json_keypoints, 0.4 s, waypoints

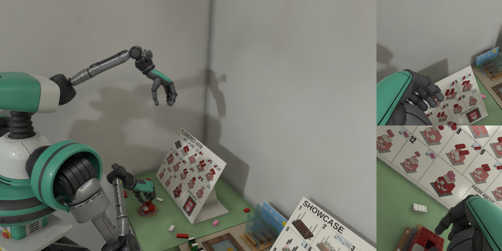R 434 -152 56, 15 -5 -99, 86 -49 15, 9, tips 13 31 123, 15 66 126, 6 43 74, -10 40 66, -21 39 59. L 504 -195 502, -27 -22 -94, -82 57 10, 45, tips 15 -17 124, 21 -77 125, 4 -77 125, -13 -77 122, -28 -80 109. Base. Camera -427 -862 878, 79 47 -38, 52 -85 3
{"right": {"points": [417.0, -146.5, 174.1, 421.8, -144.9, 53.4, 446.9, -159.4, 57.7], "thumb": [13.0, 30.7, 122.6], "index": [15.1, 66.4, 125.6], "middle": [6.1, 43.5, 74.3], "ring": [-9.9, 39.8, 66.1], "little": [-20.9, 39.3, 59.2]}, "left": {"points": [536.4, -167.8, 614.4, 477.5, -176.3, 505.3, 530.6, -213.1, 498.8], "thumb": [15.2, -17.1, 124.3], "index": [20.8, -77.1, 124.9], "middle": [3.7, -76.8, 125.0], "ring": [-12.9, -77.4, 121.7], "little": [-27.9, -79.6, 109.4]}, "base": [0.0, 0.0, 0.000]}

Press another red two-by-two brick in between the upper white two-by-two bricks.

{"right": {"points": [421.4, -149.7, 173.1, 422.5, -147.6, 51.7, 453.4, -165.5, 57.1], "thumb": [17.0, 24.4, 125.3], "index": [15.1, 65.5, 125.5], "middle": [6.1, 43.6, 74.5], "ring": [-9.9, 40.2, 65.7], "little": [-21.3, 39.3, 58.7]}, "left": {"points": [542.3, -170.5, 611.8, 482.9, -178.7, 502.9, 536.0, -215.6, 496.1], "thumb": [15.1, -17.2, 124.3], "index": [20.8, -77.6, 124.8], "middle": [3.7, -76.7, 124.9], "little": [-28.0, -79.3, 109.3]}, "base": [0.3, -0.2, -0.001]}
